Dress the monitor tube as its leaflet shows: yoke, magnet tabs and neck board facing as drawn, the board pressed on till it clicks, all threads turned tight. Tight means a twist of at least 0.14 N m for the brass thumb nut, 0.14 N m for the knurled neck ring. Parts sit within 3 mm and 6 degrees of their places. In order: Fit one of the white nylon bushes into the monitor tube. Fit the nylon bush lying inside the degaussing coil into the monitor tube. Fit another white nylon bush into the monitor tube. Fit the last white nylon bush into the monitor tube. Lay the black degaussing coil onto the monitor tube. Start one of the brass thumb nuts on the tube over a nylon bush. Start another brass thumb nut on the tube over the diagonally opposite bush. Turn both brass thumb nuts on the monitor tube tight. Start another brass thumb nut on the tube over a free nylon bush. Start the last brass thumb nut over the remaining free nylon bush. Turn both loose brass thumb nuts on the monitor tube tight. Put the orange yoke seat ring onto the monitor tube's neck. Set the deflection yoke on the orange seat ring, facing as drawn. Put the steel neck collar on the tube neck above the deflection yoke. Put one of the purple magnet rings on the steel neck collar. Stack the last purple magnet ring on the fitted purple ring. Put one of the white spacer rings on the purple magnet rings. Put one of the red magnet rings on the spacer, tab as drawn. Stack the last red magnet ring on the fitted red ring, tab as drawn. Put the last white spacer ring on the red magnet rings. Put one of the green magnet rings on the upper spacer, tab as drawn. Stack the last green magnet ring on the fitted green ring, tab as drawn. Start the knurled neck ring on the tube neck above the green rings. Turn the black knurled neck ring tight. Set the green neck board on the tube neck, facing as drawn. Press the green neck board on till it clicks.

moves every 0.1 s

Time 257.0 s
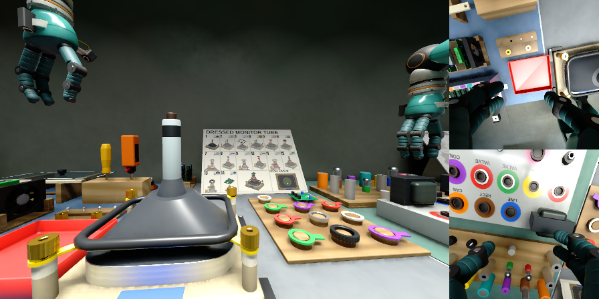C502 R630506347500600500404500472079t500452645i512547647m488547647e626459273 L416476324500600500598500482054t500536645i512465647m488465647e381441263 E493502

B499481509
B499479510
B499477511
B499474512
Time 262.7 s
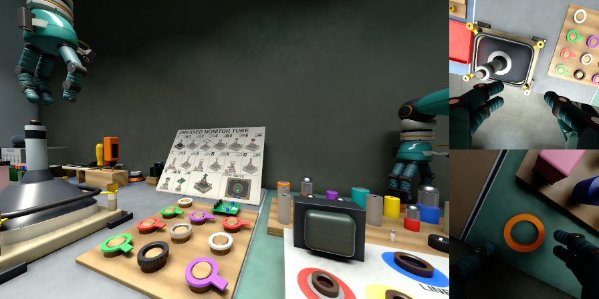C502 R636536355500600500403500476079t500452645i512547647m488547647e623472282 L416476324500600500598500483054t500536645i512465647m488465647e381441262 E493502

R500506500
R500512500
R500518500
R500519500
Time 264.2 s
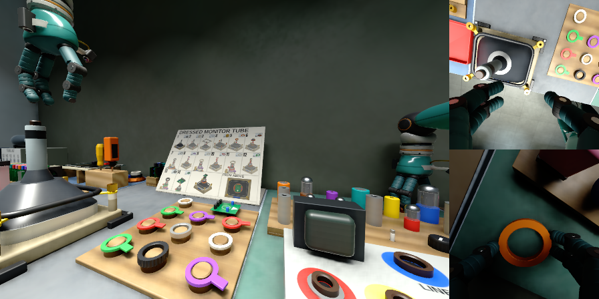C502 R636546355500600500403500476066t500458646i512541647m488541647e622476282 L416476324500600500598500482054t500536645i512465647m488465647e381441262 E493502

Rt500502500i500499500m500499500
Rt500506499i500497499m500497499
Rt500509499i500495499m500495499
Rt500508499
Rt500509499i500493500m500493500
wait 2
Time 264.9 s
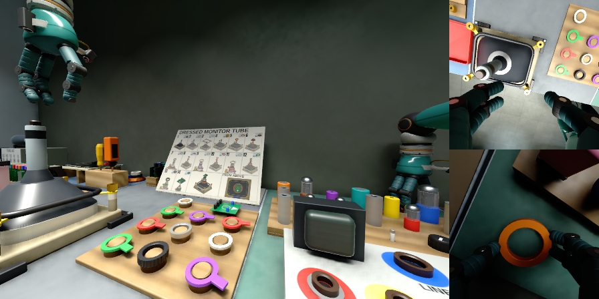C502 R636546355500600500403500476065t500459645i512541647m488541647e622476282 L416476324500600500598500483054t500536645i512465647m488465647e381441262 E493502

R499491500e500492501
R499481501
R497467502500498500500
R492458502501495500500
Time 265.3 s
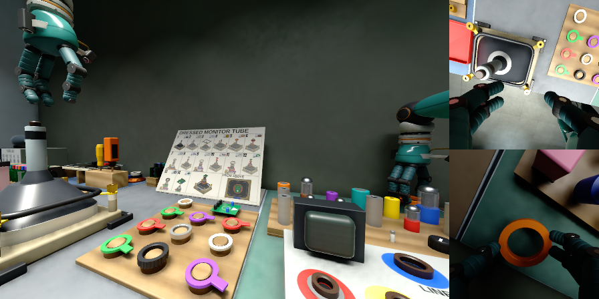C502 R635535356500600500403500474064t500459645i512541647m488541647e622473282 L416476324500600500598501483054t500536645i512465647m488465647e381441262 E493502

R479452501503489501500
R465453497504485502500
R456458491504483502500
R452463486504482502500
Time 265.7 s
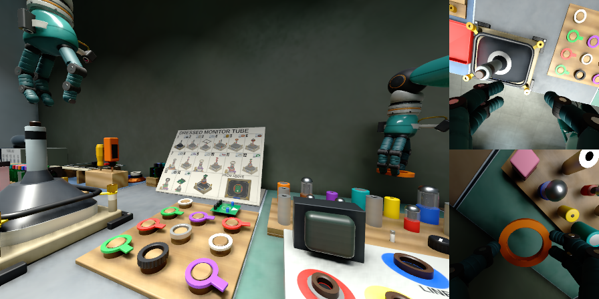C502 R619516354497600506412500453064t500459645i512541647m488541647e626464277 L416476324500600500598500482054t500536645i512465647m488465647e381441262 E493502

R450466483504482503500
R449468482504482503500
R448471481504482504500
R448473480503483504500e501489493
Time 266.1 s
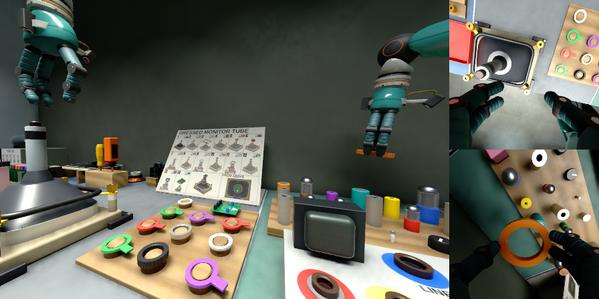C502 R596503346490599511428501431064t500459645i512541647m488541647e628459271 L416476324500600500598500482054t500536645i512465647m488465647e381441262 E493502

R448475479503483504500
R447475478503482505500
R447477477502482505500
R447478477502483505500
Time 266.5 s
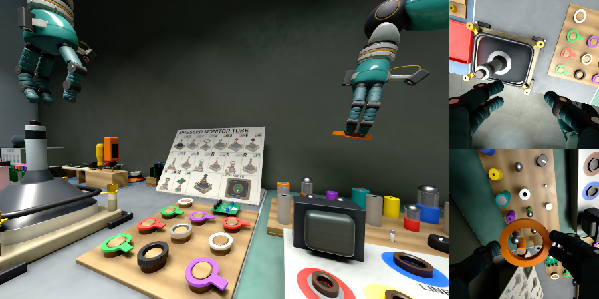C502 R573492336481598512448500414064t500459645i512541647m488541647e627456272 L416476324500600500598501483054t500536645i512465647m488465647e381441262 E493502

R447480476502483505500
R446481475502482505500
R446481475502482505500e486498520
R446482475501482505500e483496522
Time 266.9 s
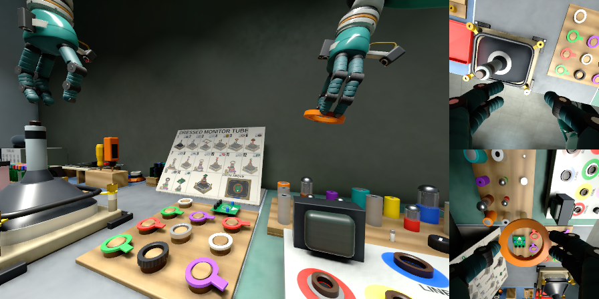C502 R549483325472596509473501404064t500459645i512541647m488541647e622456279 L416476324500600500598501483054t500536645i512465647m488465647e381441262 E493502

R446484475500482505500
R446486474500482506500
R446486473500483506500
R447488473500483505500
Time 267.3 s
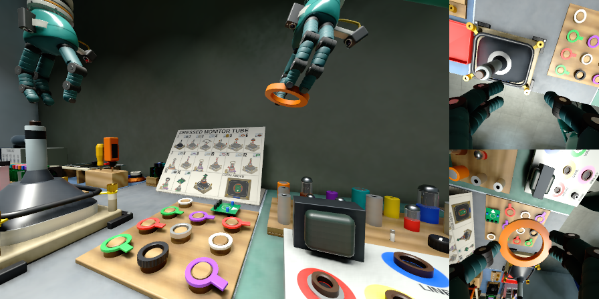C502 R525477313463593500499500400064t500459645i512541647m488541647e612455291 L416476324499600500598501482054t500536645i512465647m488465647e381441262 E493502

R446489472500482505500e465496527
R446491471499482506500
R446493471499482506500
R447495471499483505500
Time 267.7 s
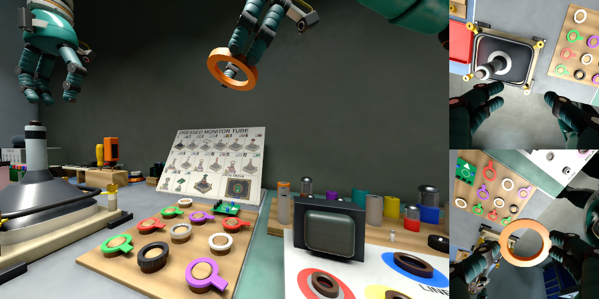C502 R501473300458590489526500404064t500459645i512541647m488541647e594454303 L416476324499600500598501483054t500536645i512465647m488465647e381441262 E493502

R451497472499487504500e457498518
R458500475499492503500e464496512
R469501481499496502500e473495507
R480501488
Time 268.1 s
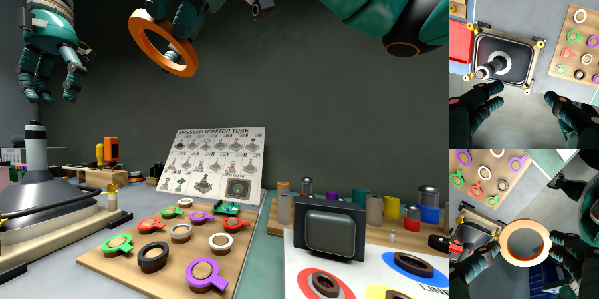C502 R484473291457589483537500407064t500459645i512541647m488541647e578453309 L416476324500600500598501482054t500536645i512465647m488465647e382441262 E493502

R491501494
hold
hold
hold
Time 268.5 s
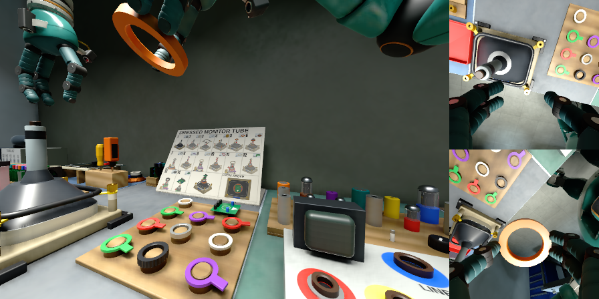C502 R483473290456588483536500407064t500459645i512541647m488541647e576452309 L416476324500600500598500482054t500536645i512465647m488465647e381441262 E493502

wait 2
B500501499
B500503498
R499500500 B500505496
B500507494
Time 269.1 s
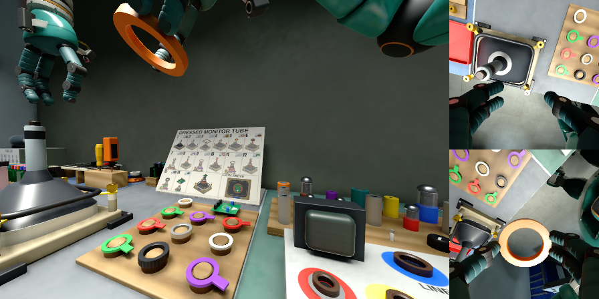C502 R483473290456588483536500407064t500459645i512541647m488541647e576452309 L416476324500600500598501483054t500536645i512465647m488465647e381441262 E493502

B500510492
B500512491
B500514489
B500516487
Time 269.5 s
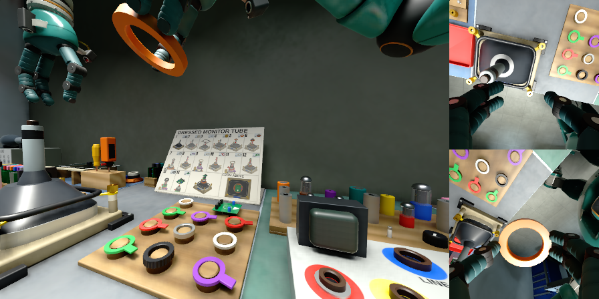C502 R483473290456588483536500407064t500459645i512541647m488541647e576452309 L416476324500600500598501483054t500536645i512465647m488465647e381441262 E493502

B501518486
B501520485
B501522483
B500523481
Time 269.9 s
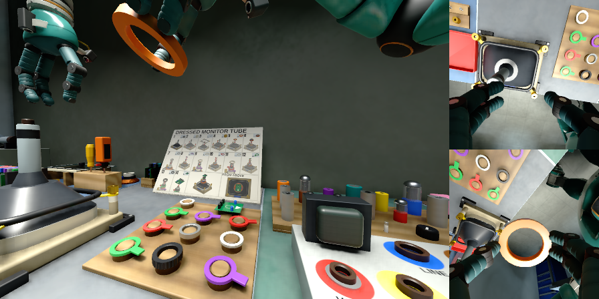C502 R483473290456588483536500407064t500459645i512541647m488541647e576452309 L416476324499600500598501483054t500536645i512465647m488465647e381441262 E493502

B500525480
B501527479
B501529477
B501530476
